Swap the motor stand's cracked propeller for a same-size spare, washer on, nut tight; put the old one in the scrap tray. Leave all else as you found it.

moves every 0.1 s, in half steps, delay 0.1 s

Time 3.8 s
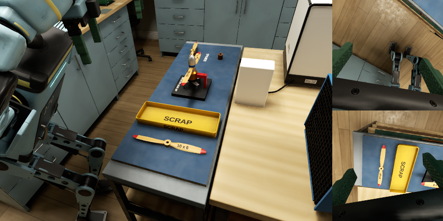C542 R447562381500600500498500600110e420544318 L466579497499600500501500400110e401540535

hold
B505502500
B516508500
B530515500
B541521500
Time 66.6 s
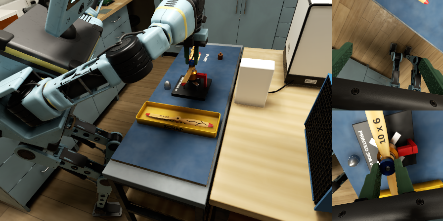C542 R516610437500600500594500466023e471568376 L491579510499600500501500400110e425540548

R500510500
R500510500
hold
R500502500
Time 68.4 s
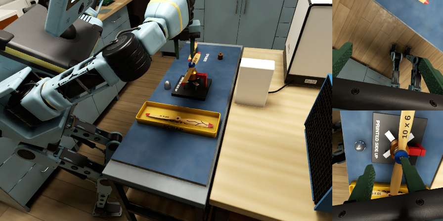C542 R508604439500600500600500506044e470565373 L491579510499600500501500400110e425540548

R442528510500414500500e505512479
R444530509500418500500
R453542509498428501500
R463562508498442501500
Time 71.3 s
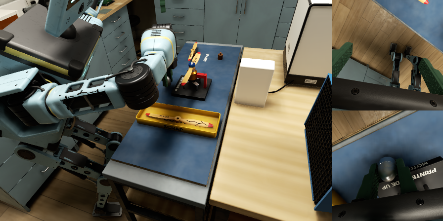C542 R491633441500600500550499587029e475582365 L491579510499600500501500400110e425540548

R539410493498444501500
R550422492500428500500
R556432491500418500500
R558440490499414498500
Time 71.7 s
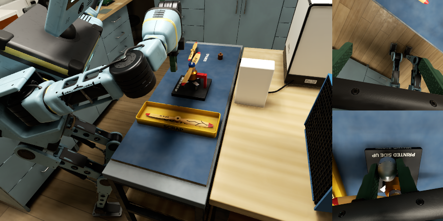C542 R500614440500600501506499600029e473574368 L491579510499600500501500400110e425540548

R556444491499416498500
R553450493499422498500
R546464492499434498500
R537480492499446498500
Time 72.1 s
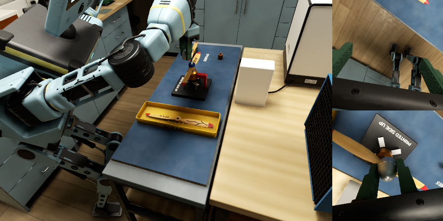C542 R512602438500600501448500586029e472570375 L491579510499600500501500400110e425540548

R521508496498466501500
R511526499500484500500
R504524500
hold
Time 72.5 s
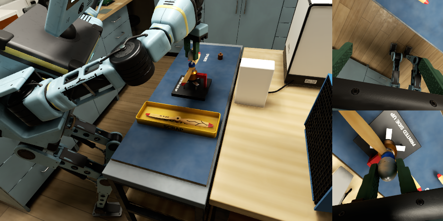C542 R516605437500600500431500573029e472571378 L491579510499600500501500400110e425540548

hold
hold
R501502502
R501504502
R499508503
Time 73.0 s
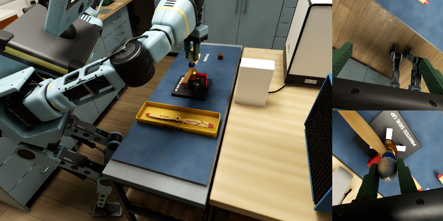C542 R516605437500600501431500573029e472572377 L491579510499600500501500400110e425540548

R499510503
R500510500
R502510499
R500510500
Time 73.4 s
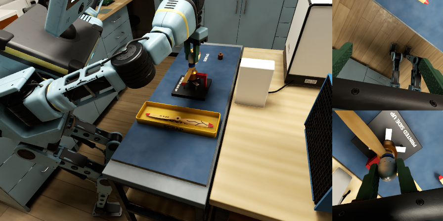C542 R516607438500600500431500573029e472573377 L491579510499600500501500400110e425540548

R500510500
R500506500
hold
hold
R500506500500548500500e496486497
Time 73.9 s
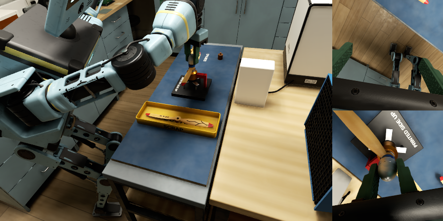C542 R516608438500600501431500573029e473573376 L491579510499600500501500400110e425540548

R500506500500598500500e495478498
R500506500500616500500
R498506501500618500500
R499506503500618500500e496490500
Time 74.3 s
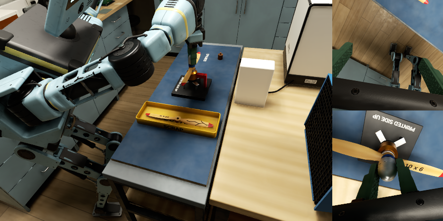C542 R516608437500600500493500600029e472570376 L491579510499600500501500400110e425540548

R499506503502618499500
R499506503502618499500
R499506503503618501500
R499506503503620501500
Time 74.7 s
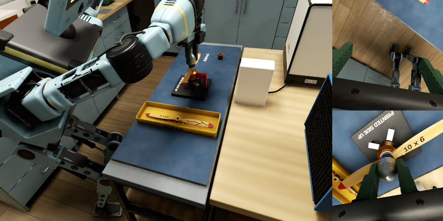C542 R516608437500600500573500569029e471568376 L491579510499600500501500400110e425540548

R500506504502618499500
R500506504502618499500e494484501
R500506504502618499500
R502506504502620499500
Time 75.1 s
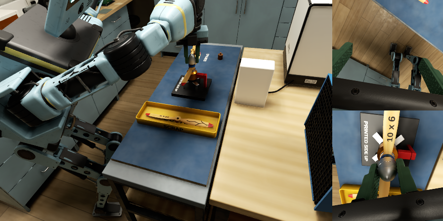C542 R516609437500600500599500487029e470566376 L491579510499600500501500400110e425540548

R502506504502618499500
R502506504502614499500
R502506504502610499500
R502506504502612499500
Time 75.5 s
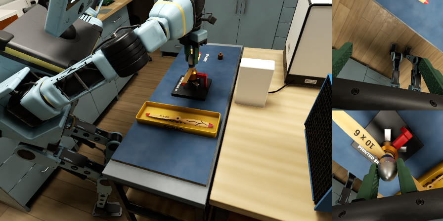C542 R516609437500600500545500411029e469563377 L491579510499600500501500400110e425540548

R502506504500616500500
R504506503500618500500
R504506503502618499500
R503506501500618500500
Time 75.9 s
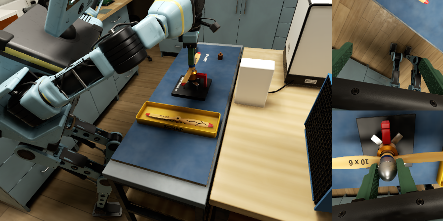C542 R516609437500600500471500404029e468561377 L491579510499600500501500400110e425540548

R503506501500618500500
R503506501502618499500
R503506501500618500500
R503506501500620500500
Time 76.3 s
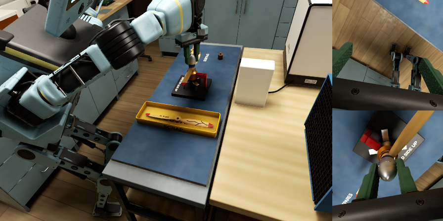C542 R516609438500600500407500462029e467558378 L491579510499600500501500400110e425540548

R502506499500614500500
R500506500500578500500
R500506500500532500500
hold
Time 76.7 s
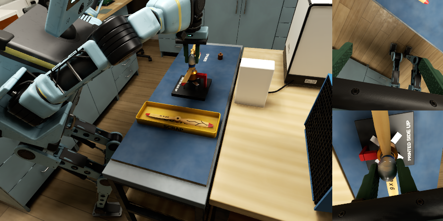C542 R516609438500600500404500528029e465556379 L491579510499600500501500400110e425540548

hold
R500500500
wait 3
R500502500500452500510
R500506500500404500508
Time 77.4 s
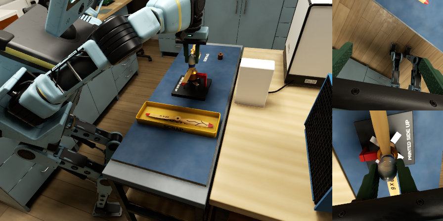C542 R516609438500600500403500524029e465556379 L491579510499600500501500400110e425540548

R500506500500386500500
R500502500500384500500
R500498500499386498500
R500498500499384498500
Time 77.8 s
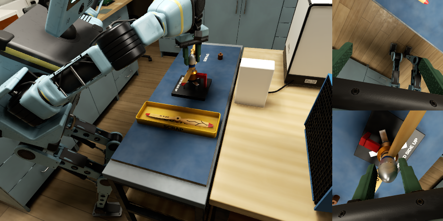C542 R516609438500600500418500443037e468560377 L491579510499600500501500400110e425540548

R500500500500384500500
R500502500498384501500
R500500500498384501500e503508501
R501500502500384500500
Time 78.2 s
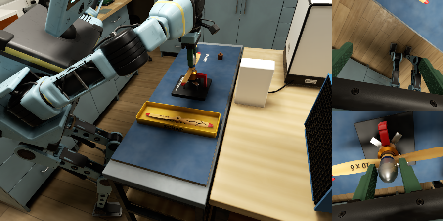C542 R516609438500600500480500402037e469563377 L491579510499600500501500400110e425540548

R500498500500382500500
R500500500500382500500
R500500500500384500500
R500500500500384500500
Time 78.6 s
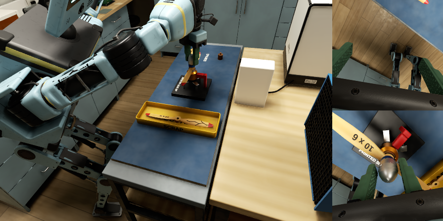C542 R516609438500600500563500422037e470565376 L491579510499600500501500400110e425540548

R500498500500384500500
R500500500500386500500
R500500500499384498500e503502501
R500500500497384499500
